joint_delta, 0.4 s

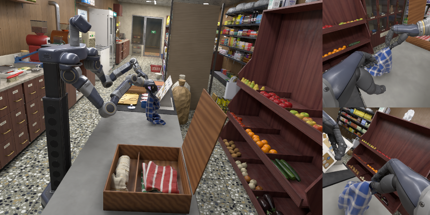R joints -6 48 -45 87 12 -53 34, 558 178 281, 34 43 -84, 74 42 52, 0, tips 16 37 125, 21 49 125, 4 47 126, -12 47 122, -28 70 109. L joints 72 54 -45 91 89 -93 -4, 462 315 288, -9 -54 -84, -95 31 -9, 70, tips 14 -4 124, 21 -89 126, 4 -89 126, -12 -90 122, -28 -91 108. Torso joints 629. Base. Camera 590 -1517 745, 3 94 -33, 100 0 8

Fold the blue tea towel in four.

R549537523560600428486500t501522491i499488495m500495497r500500500l501499500 L510461497522493516543501t500500500i500500500m500500500r500500500l500500500 T501 B500500500
